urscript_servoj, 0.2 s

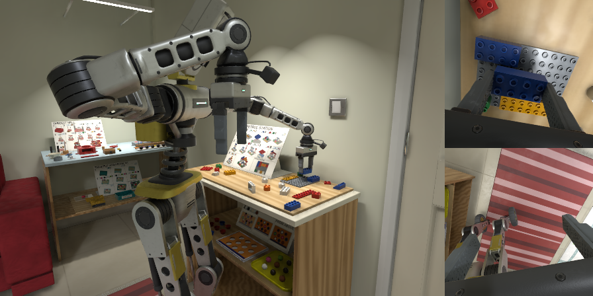R joints 107 75 -83 116 -75 109 -136, 350 -330 351, 0 0 -100, 0 -100 0, 110. L joints 82 69 -109 67 99 -66 -36, 430 526 80, -1 -1 -100, -54 -84 1, 62. Torso joints 477. Base. Camera 538 -841 442, -38 91 -18, 92 38 -2
servoj([1.8738, 1.3071, -1.4523, 2.0256, -1.3087, 1.9000, -2.3740]) # right
rq_move(0) # right
servoj([1.4350, 1.2116, -1.8946, 1.1771, 1.7199, -1.1435, -0.6364]) # left
rq_move(111) # left
set_torso([0.477])
set_base([0.000, 0.000, 0.0000])

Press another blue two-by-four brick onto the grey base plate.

servoj([1.3531, 1.1407, -1.8688, 0.9680, 1.7911, -1.1128, -0.7730]) # left
rq_move(133) # left
set_base([0.000, 0.000, -0.0001])
